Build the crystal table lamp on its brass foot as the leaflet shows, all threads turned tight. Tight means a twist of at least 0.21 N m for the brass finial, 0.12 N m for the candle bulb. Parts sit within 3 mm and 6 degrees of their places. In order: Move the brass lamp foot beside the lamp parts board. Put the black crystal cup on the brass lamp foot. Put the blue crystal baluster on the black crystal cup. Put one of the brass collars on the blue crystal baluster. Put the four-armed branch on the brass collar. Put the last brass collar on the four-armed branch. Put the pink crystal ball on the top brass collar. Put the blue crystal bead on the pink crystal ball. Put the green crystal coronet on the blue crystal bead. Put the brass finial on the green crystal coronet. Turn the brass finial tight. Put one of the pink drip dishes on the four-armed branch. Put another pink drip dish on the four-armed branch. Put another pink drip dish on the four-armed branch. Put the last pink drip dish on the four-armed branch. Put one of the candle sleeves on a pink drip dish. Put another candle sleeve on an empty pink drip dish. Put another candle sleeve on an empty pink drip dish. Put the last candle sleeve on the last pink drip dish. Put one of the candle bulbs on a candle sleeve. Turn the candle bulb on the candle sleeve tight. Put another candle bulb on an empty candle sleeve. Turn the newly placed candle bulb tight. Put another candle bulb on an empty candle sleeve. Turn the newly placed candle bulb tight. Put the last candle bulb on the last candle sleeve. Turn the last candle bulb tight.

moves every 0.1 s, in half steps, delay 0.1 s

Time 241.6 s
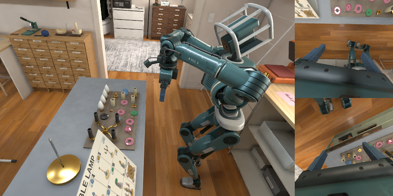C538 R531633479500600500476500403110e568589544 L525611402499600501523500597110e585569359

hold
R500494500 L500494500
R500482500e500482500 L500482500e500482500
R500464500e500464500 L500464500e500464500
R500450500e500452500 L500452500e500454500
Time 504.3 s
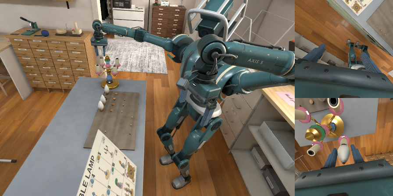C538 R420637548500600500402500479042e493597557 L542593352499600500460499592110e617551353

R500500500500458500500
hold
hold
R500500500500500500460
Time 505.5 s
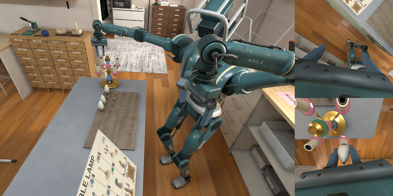C538 R420637548500600500400500499033e493597558 L542593352499600500460499592110e617551353

R500500500499608498500
R500500500499608498500
R500500500499608498500
R500500500499606498500
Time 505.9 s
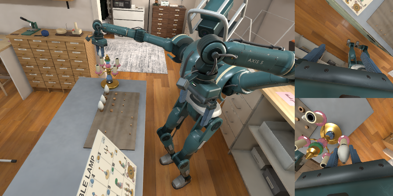C538 R420637548500600500428499570032e493598558 L542593352499600500460499592110e617551353

R500500500499608498500
R500500500499608498500
R500500500499608498500
R500500500497606500500
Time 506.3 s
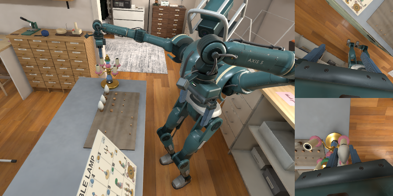C538 R420637548500600501498499600032e493598557 L542593352499600500460499592110e617551353

R500500500497608500500
R500500500497608500500
R500500500497608500500
R500500500497608500500
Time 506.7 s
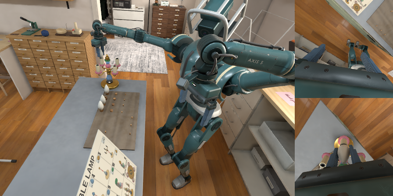C538 R420637548500600501568499573032e492599557 L542593352499600500460499592110e617551353

R500500500498608501500e500496503
R500500500500606500500
R500500500500606500500
R500500500500608500500
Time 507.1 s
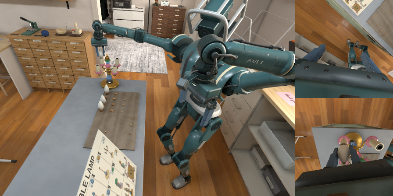C538 R420637548500600500600500504032e492599557 L542593352499600500460499592110e617551353

R500500500500608500500
R500500500500608500500
R500500500500608500500
R500500500500584500500
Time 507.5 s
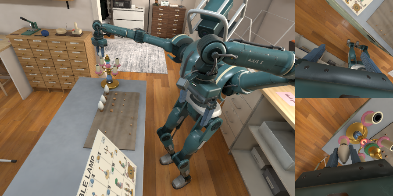C538 R420637548500600500574500432032e492599557 L542593352499600500460499592110e617551353

R500500500500542500500
hold
hold
R500500500500500500510
